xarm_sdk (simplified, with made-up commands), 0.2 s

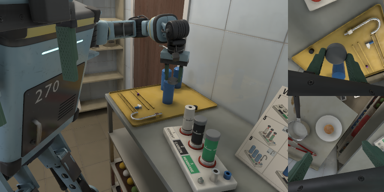R 320 -290 431, 0 0 -100, 0 100 0, 110. L 385 375 212, 0 12 -99, -100 4 0, 45. Base. Camera 500 -466 536, -25 86 -44, 95 30 4
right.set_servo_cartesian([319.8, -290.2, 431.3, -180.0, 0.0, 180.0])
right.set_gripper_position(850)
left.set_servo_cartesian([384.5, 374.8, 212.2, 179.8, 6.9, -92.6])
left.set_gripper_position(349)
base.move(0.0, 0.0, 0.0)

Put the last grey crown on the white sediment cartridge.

right.set_servo_cartesian([319.8, -290.4, 431.2, -180.1, 0.0, 180.0])
left.set_servo_cartesian([416.1, 334.8, 213.2, 180.1, 8.2, -95.0])
left.set_gripper_position(273)
base.move(-0.1, 0.0, 0.0)
